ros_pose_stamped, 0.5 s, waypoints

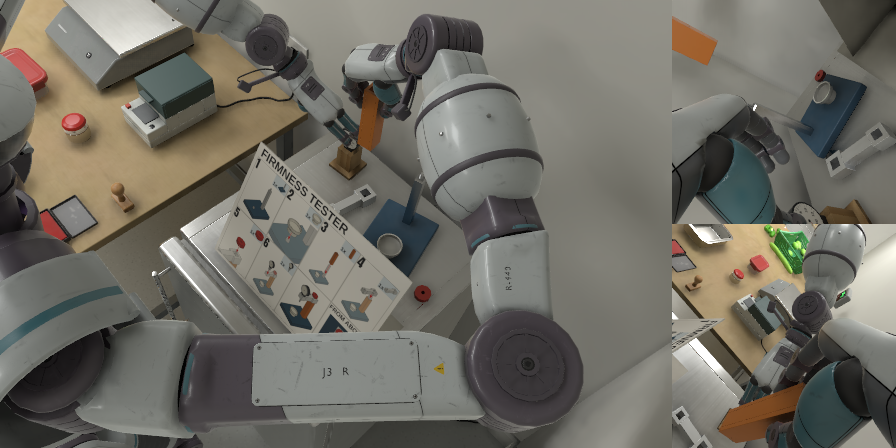R 647 -58 414, 28 6 -96, -18 98 1, 27, tips 22 34 153, 30 80 155, 6 81 154. L 699 82 191, 43 -8 -90, -2 100 -10, 59, tips 22 -18 153, 30 -98 155, 6 -98 154. Base. Camera 67 -531 1150, 40 37 -84, 74 -66 7
right_pose: {position: {x: 0.6467, y: -0.0578, z: 0.4135}, orientation: {x: -0.087, y: 0.986, z: 0.016, w: 0.143}}
right_gripper: {position: 0.0265}
right_thumb: {thumb_x: 0.0218, thumb_y: 0.0338, thumb_z: 0.1529}
right_index: {index_x: 0.0304, index_y: 0.0802, index_z: 0.1550}
right_middle: {middle_x: 0.0057, middle_y: 0.0813, middle_z: 0.1544}
left_pose: {position: {x: 0.6990, y: 0.0820, z: 0.1905}, orientation: {x: -0.020, y: 0.974, z: -0.045, w: 0.222}}
left_gripper: {position: 0.0593}
left_thumb: {thumb_x: 0.0215, thumb_y: -0.0183, thumb_z: 0.1531}
left_index: {index_x: 0.0295, index_y: -0.0978, index_z: 0.1545}
left_middle: {middle_x: 0.0060, middle_y: -0.0981, middle_z: 0.1543}
base: {forward: 0.0000, left: 0.0000, turn_left: 0.000}

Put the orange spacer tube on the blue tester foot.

right_pose: {position: {x: 0.7475, y: -0.1361, z: 0.3440}, orientation: {x: -0.149, y: 0.978, z: 0.022, w: 0.143}}
right_gripper: {position: 0.0118}
right_thumb: {thumb_x: 0.0238, thumb_y: 0.0544, thumb_z: 0.1470}
right_index: {index_x: 0.0298, index_y: 0.0657, index_z: 0.1507}
right_middle: {middle_x: 0.0059, middle_y: 0.0747, middle_z: 0.1522}
left_pose: {position: {x: 0.6993, y: 0.0822, z: 0.1909}, orientation: {x: -0.020, y: 0.974, z: -0.045, w: 0.222}}
left_gripper: {position: 0.0595}
left_thumb: {thumb_x: 0.0217, thumb_y: -0.0179, thumb_z: 0.1532}
left_index: {index_x: 0.0295, index_y: -0.0981, index_z: 0.1546}
base: {forward: 0.0001, left: 0.0000, turn_left: 0.000}
